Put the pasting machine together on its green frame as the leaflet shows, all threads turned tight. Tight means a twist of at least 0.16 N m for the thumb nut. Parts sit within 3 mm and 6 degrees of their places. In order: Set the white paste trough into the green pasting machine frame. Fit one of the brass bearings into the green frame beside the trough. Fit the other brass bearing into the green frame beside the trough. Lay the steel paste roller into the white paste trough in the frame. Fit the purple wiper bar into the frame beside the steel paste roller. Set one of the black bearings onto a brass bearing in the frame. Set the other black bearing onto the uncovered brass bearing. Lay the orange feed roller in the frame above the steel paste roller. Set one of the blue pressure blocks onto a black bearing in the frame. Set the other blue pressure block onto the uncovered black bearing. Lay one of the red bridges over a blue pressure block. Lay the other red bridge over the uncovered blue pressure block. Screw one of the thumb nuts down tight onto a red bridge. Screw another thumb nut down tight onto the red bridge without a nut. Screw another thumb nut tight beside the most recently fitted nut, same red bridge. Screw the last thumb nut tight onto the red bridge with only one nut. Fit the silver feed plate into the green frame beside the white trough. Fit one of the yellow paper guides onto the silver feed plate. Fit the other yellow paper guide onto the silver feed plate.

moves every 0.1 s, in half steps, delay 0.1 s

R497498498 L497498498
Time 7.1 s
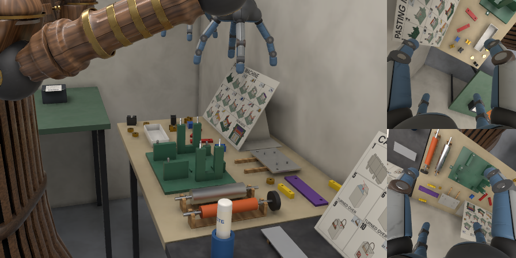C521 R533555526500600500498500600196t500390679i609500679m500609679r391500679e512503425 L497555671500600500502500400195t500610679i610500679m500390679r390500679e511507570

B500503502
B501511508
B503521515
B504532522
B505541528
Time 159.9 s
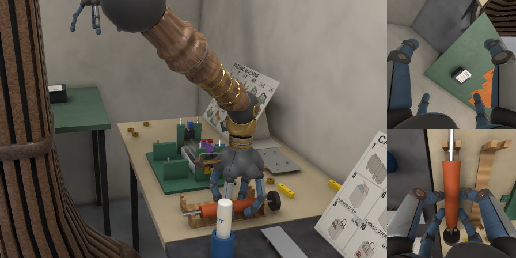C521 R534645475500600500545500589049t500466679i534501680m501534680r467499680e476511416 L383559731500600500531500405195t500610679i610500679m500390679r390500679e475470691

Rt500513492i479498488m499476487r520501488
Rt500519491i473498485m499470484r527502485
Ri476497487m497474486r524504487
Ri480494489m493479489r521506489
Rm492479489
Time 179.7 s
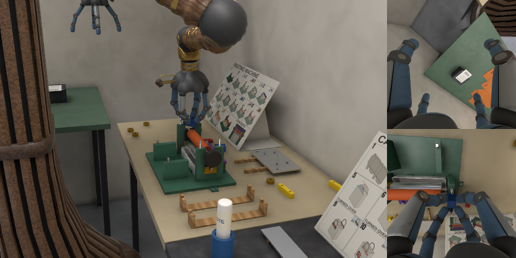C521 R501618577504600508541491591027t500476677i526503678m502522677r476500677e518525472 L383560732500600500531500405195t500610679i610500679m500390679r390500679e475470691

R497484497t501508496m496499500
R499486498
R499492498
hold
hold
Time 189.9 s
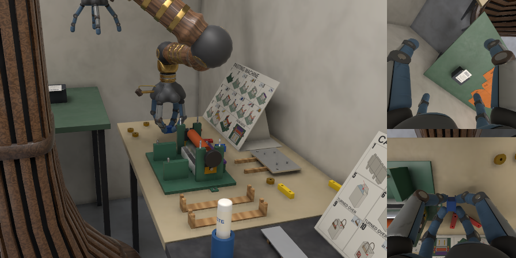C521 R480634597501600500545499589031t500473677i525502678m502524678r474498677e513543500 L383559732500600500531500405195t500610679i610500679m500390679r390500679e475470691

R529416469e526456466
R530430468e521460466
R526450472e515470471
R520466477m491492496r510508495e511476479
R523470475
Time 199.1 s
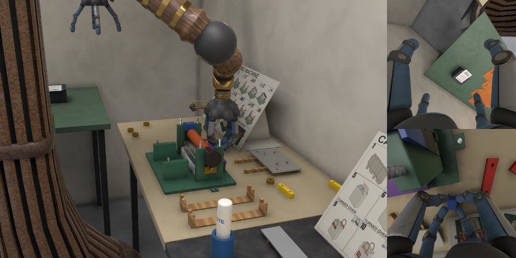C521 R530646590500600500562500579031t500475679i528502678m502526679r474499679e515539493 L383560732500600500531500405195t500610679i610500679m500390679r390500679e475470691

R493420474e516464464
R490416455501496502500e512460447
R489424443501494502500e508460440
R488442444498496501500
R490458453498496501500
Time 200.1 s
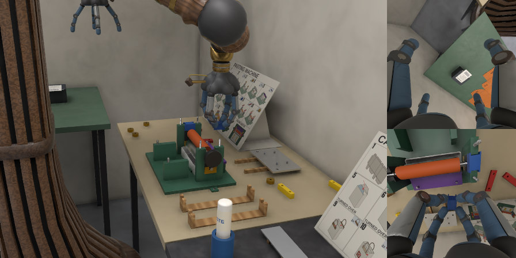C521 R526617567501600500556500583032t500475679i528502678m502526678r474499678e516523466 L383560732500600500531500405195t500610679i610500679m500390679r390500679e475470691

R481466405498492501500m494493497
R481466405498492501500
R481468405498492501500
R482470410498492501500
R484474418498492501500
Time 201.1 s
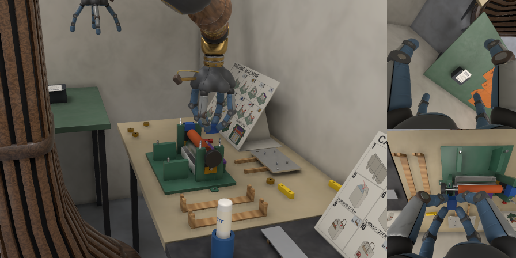C521 R517606526500600500546500589032t500475679i528502678m502526678r474499678e498504429 L383559732500600500531500405195t500610679i610500679m500390679r390500679e475470691

R497538497
R499522498
hold
R497498500500498500500
hold
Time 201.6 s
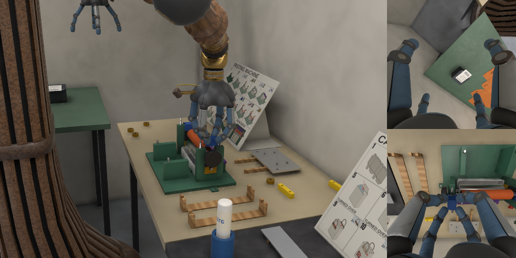C521 R517614525500600500546500589032t500475679i528502678m502526678r474499678e496509429 L383559732500600500531500405195t500610679i610500679m500390679r390500679e475470691

hold
hold
R498502501502498499500
R497506500
R497508500500496500500
R497508500
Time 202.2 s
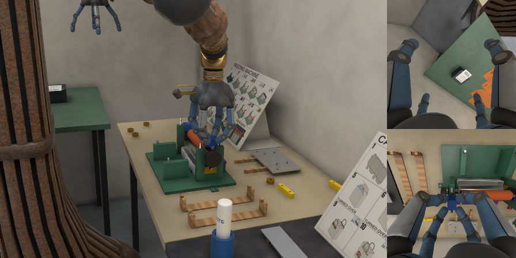C521 R517615525500600500544500590032t500475679i528502678m502526678r474499678e496509429 L383559732500600500531500405195t500610679i610500679m500390679r390500679e475470691

R497508500
R499508498
R499508498
R499510498
R499510498
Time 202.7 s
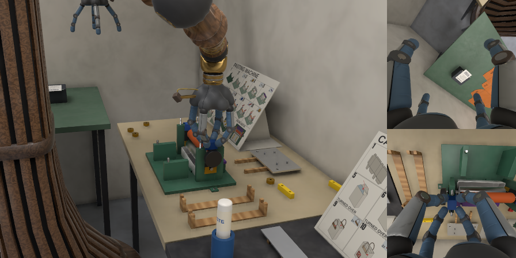C521 R517618525500600500543500590032t500475679i528502678m502526678r474499678e496510430 L383559732500600500531500405195t500610679i610500679m500390679r390500679e475470691

R499508498
R499508498
R499506498
R497504500
hold
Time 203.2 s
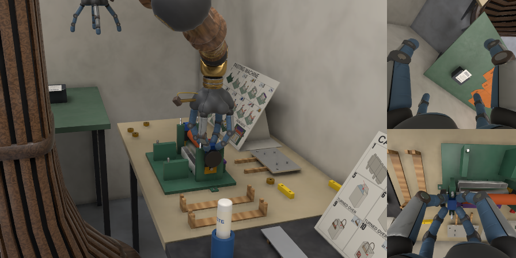C521 R517620525500600500543500590032t500475679i528502678m502526678r475499678e496511430 L383559732500600500531500405195t500610679i610500679m500390679r390500679e475470691

hold
R499500498
hold
hold
hold
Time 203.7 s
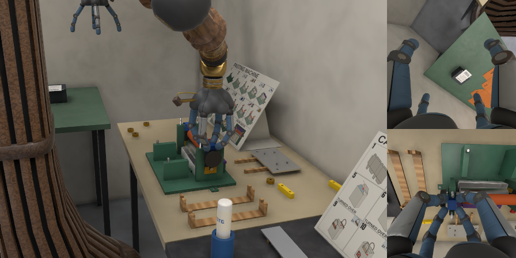C521 R517620525500600500543500590032t500475679i528502678m502526678r474499678e496512430 L383559732500600500531500405195t500610679i610500679m500390679r390500679e475470691

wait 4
Rt501505498i492496497m496493497r505504498
Rt500502499i496497499m497497499r502502499
Rt500499500i500499500m499500500r499500500
Ri501500500m500501500
Rt500498500i502500500m499502500r498501500
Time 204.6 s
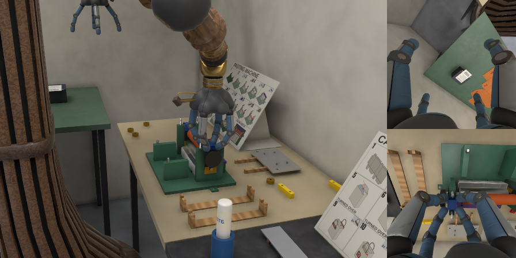C521 R517620525500600500543500590033t500474679i528502679m503527678r474499678e496512430 L383559732500600500531500405195t500610679i610500679m500390679r390500679e475470691

Rt500498500m499503500r497501501
R497498500t500497500i503499500m499504500r496501501
Rt500494500i505498500m498506500r493500501
Rt500495500i504498500m498504500
Ri501499500m499502500r497500500
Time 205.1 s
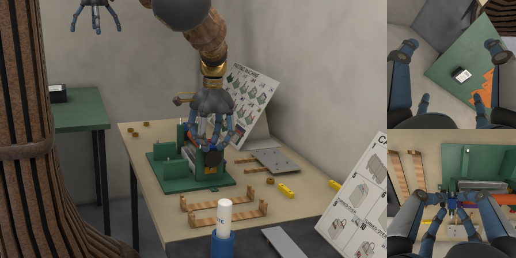C521 R517620525500600500543500590045t500469679i533501679m501533679r468500679e496512430 L383559732500600500531500405195t500610679i610500679m500390679r390500679e475470691

Rm499500500
hold
hold
R499496498
R499492498
R497474500
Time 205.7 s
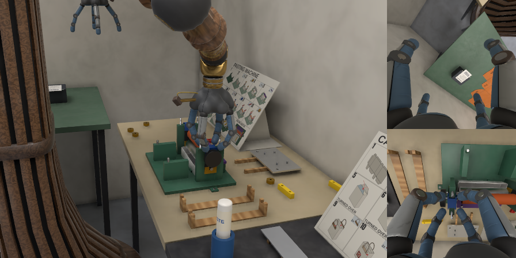C521 R517620525500600500543500590047t500467679i533500679m500533679r467500679e496511430 L383559732500600500531500405195t500610679i610500679m500390679r390500679e475470691

R498452501t500499500i501500500m500501500
R498446507t500495500i504500500m500504500r496500500
R496456517
R497470532500502500500t500497500
R496482546500504500500
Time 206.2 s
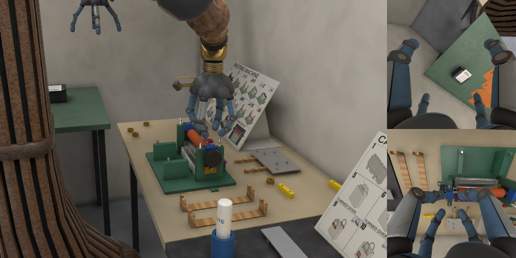C521 R517608528500600500543500590055t500462679i537500679m500537679r464500679e497507429 L383559732500600500531500405195t500610679i610500679m500390679r390500679e475470691

R493490568500504500500
R493496589500506500500e555530577
R492498600500508500500
R490498604500506500500
R491498604500506500500
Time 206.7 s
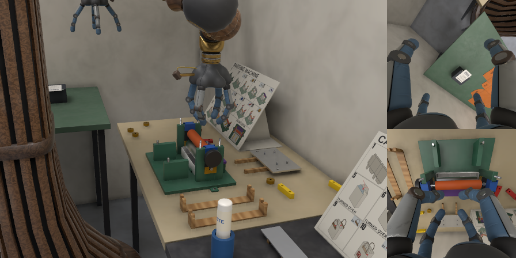C521 R516607550500600500548500588056t500462679i537500679m500537679r463500679e509513446 L383559732500600500531500405195t500610679i610500679m500390679r390500679e476470691

R491500604502508499500
R491500604502508499500e536528601
R491498601502506499500e533520604
R493500594502506499500e522520595
R493504580502506499500e513520582
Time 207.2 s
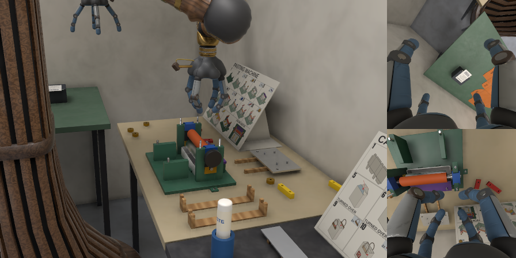C521 R514607577500600499553501585056t500462679i537500679m500537679r463500679e520522474 L383559732500600500531500405195t500610679i610500679m500390679r390500679e475470691

R495508561e507516563
R496510541502502499500e503512543
R495514531e501512534
R497516530503502500500e499512533
R497520532503502500500
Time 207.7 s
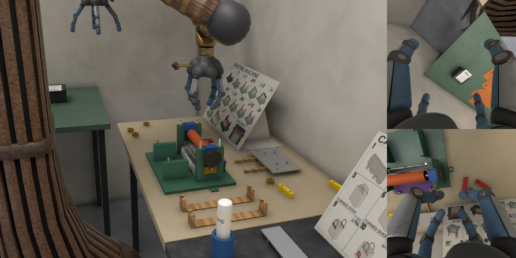C521 R513610595500600499557501582056t500462679i537500679m500537679r463500679e523526491 L383560732500600500531500405195t500610679i610500679m500390679r390500679e475470691

R498528534502502499500
R497534532502502499500
R496534525502502499500
R497546524502502499500
R497568530500502500500e485528540
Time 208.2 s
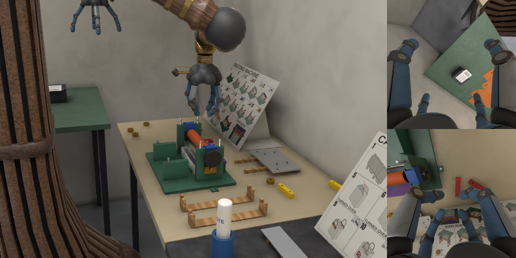C521 R513619604500600500558500581056t500462679i537500679m500537679r463500679e521531501 L383560732500600500531500405195t500610679i610500679m500390679r390500679e475470691

R497584527500502500500e482532543
R497590524502502499500e476536537
R496578514e477532525
R497558503e482524513
R500532497e488514505
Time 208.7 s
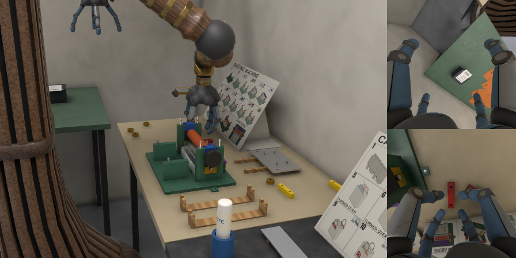C521 R512641610500600499560501580056t500462679i537500679m500537679r463500679e516540511 L383560732500600500531500405195t500610679i610500679m500390679r390500679e475470691

R499510496e496506501
hold
hold
R499502498
R500516497
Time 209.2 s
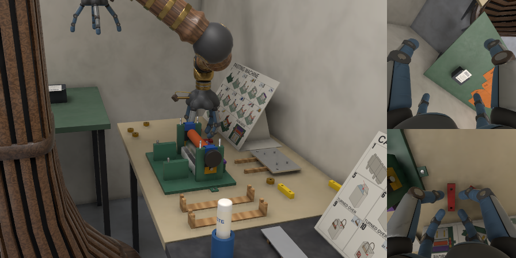C521 R512644610500600500560500580056t500462679i537500679m500537679r463500679e514542511 L383559732500600500531500405195t500610679i610500679m500390679r390500679e475470691

R499530496t500503500i497500500m500498500r502500500
R499532496502502499500t500509500i491500500m500492500r508500500
R497528497t500512500i488500500m500489500r511500500
R497514497t500512500i487500500m500488500r512500500
Rt500512500i488500500m500488500r512500500
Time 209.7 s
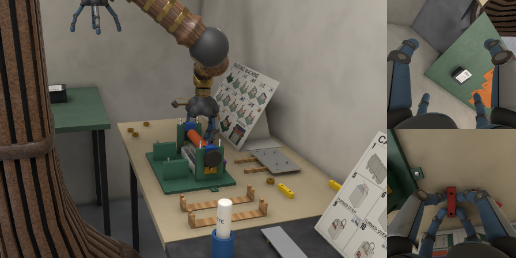C521 R512651610500600500560500580038t500472679i529501679m500529679r471500679e512545512 L383559732500600500531500405195t500610679i610500679m500390679r390500679e475470691

Rt500501499i498499499m500499499r501501499
Rt500503497i494499496m499496496r504501496
Rt500505495i490499493m499492494r508501494
Ri490499495
Rr507502497
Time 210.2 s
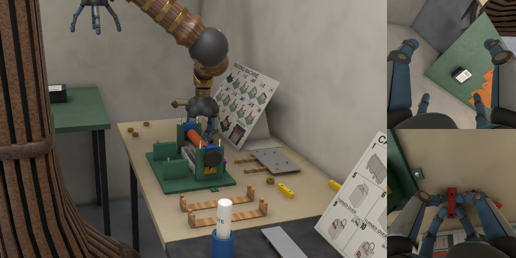C521 R512651610499600500560500580031t500475678i526502678m501525678r475498678e512545512 L383560732500600500531500405195t500610679i610500679m500390679r390500679e476470691

Ri492497497
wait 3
R502502496
R502484496i492496497m497494498r506503497e508488501
R500458494e516478494
R495426486500498500500t500505498i492495496m497496498e521470479
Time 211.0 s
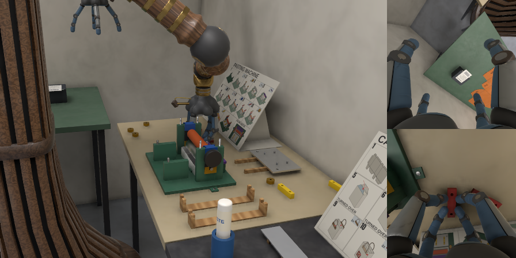C521 R512650610500600500560500580029t500475678i525502678m502523677r476498677e513544511 L383560732500600500531500405195t500610679i610500679m500390679r390500679e476470691

R489406475500496500500i495499497m499495497r505502498e525466468
R485400465500494500500e525462459
R483406459500494500500e524462458
R484424461498494501500m498496498e519468464
R488444465498494501500e512476471
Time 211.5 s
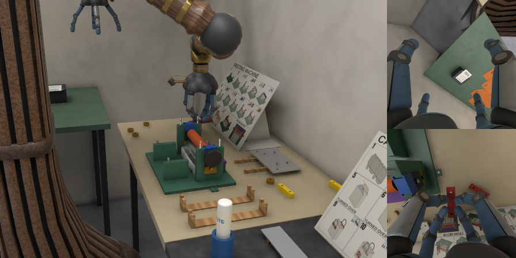C521 R510626603501600501557498582025t500478677i521501676m502522676r477498677e519535501 L383559732500600500531500405195t500610679i610500679m500390679r390500679e475470691

R489454467498496501500e509478474
R485458465498496501500
R484460461498494501500
R486462459498494501500
R484470458498494501500
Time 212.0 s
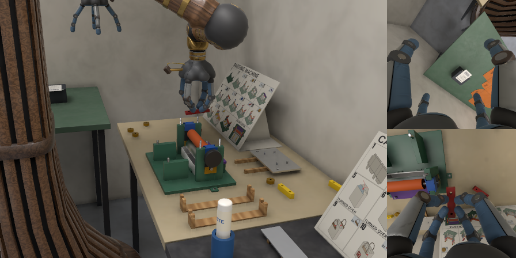C521 R506612593501600501552499585025t500478677i521502676m502522676r477498677e521529491 L383560732500600500531500405195t500610679i610500679m500390679r390500679e475470691

R484478458500494500500
R487482461500494500500
R487486464498494501500
R484492464498494501500e500486473
R485500465500496500500e497490473
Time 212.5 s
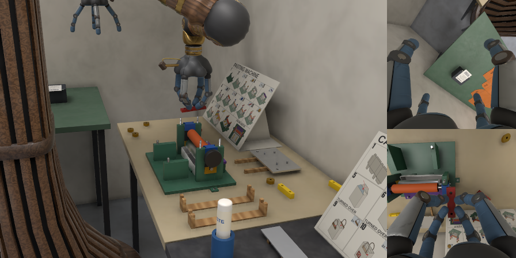C521 R502607583500600501548499588025t500478677i521502676m502522676r477498677e521525481 L383559732500600500531500405195t500610679i610500679m500390679r390500679e475470691

R489514472500498500500
R494524481500498500500
R496516490
hold
hold
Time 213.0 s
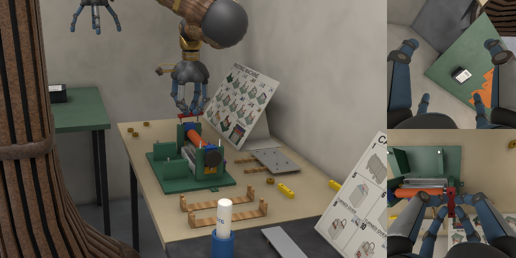C521 R500610577500600501546499589025t500478677i521502676m502522676r477498677e519525475 L383559732500600500531500405195t500610679i610500679m500390679r390500679e475470691

hold
R499502498498500504500
R499504498496502511500
R499506498496502511500
R497508497498502507500
R497508497
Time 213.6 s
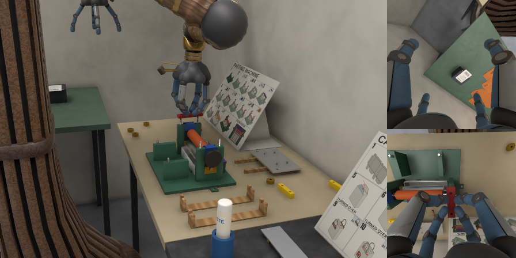C521 R500611577495600499546503589025t500478677i521502676m502522676r477498677e519526476 L383560732500600500531500405195t500610679i610500679m500390679r390500679e475470691

R499508498
R499508498
R499508498
R500508497
R499508496
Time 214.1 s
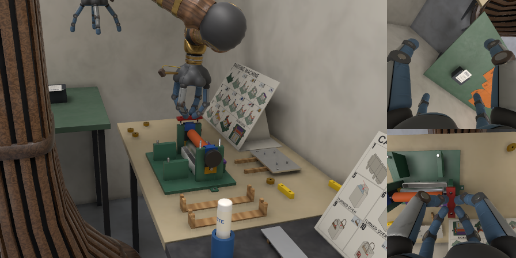C521 R500614578493600498547505588024t500478677i521502676m502522676r477498677e518527477 L383560732500600500531500405195t500610679i610500679m500390679r390500679e475470691

R499508496
R499508498
R499508498
R499508498
R499506496
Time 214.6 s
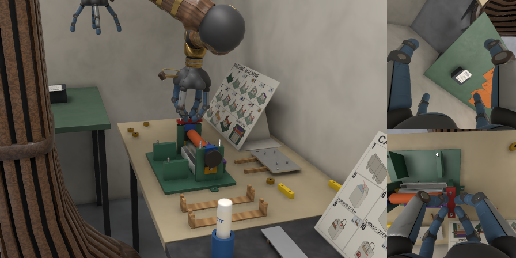C521 R500617577493600498547505588024t500478677i521502676m502522676r477498677e518529477 L383560732500600500531500405195t500610679i610500679m500390679r390500679e475470691

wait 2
R499500498
hold
Rt500502499i497498499m498497499r503502498
Rt500497501i503498501m498503501r498502500
Rt500491502i509498503m498509503r492502502
Rt500490502i512498503m498511503r490502503
